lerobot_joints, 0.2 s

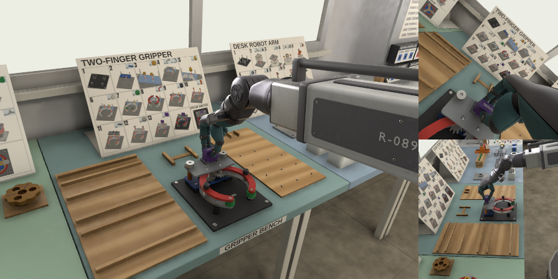R joints -1 80 56 3 -42 -4, 692 30 92, 3 1 -100, 100 6 3, 14, tips 14 33 121, 23 61 123, 5 62 122, -8 29 64, -17 31 57. Torso joints 637. Base. Camera 83 401 510, 75 -45 -48, -49 -87 5
{"j1.pos": -0.6, "j2.pos": 80.0, "j3.pos": 56.5, "j4.pos": 3.3, "j5.pos": -41.6, "j6.pos": -4.3, "grip.pos": 15, "thumb_x.pos": 14.1, "thumb_y.pos": 32.5, "thumb_z.pos": 121.5, "index_x.pos": 23.1, "index_y.pos": 61.2, "index_z.pos": 122.6, "middle_x.pos": 5.0, "middle_y.pos": 61.6, "middle_z.pos": 122.4, "ring_x.pos": -7.6, "ring_y.pos": 29.0, "ring_z.pos": 63.9, "little_x.pos": -17.3, "little_y.pos": 30.8, "little_z.pos": 56.6, "t1.pos": 637.4, "forward.pos": 0.0, "left.pos": 0.0, "turn_left.pos": 0.0}

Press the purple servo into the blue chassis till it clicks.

{"j1.pos": -0.7, "j2.pos": 79.2, "j3.pos": 57.5, "j4.pos": 3.3, "j5.pos": -41.1, "j6.pos": -4.3, "grip.pos": 1, "thumb_x.pos": 19.2, "thumb_y.pos": 63.7, "thumb_z.pos": 106.4, "index_x.pos": 21.1, "index_y.pos": 45.2, "index_z.pos": 117.6, "middle_x.pos": 5.7, "middle_y.pos": 46.0, "middle_z.pos": 114.7, "ring_x.pos": -7.9, "ring_y.pos": 29.2, "ring_z.pos": 62.8, "little_x.pos": -16.1, "little_y.pos": 30.8, "little_z.pos": 56.8, "t1.pos": 636.8, "forward.pos": 0.0, "left.pos": -0.1, "turn_left.pos": 0.0}
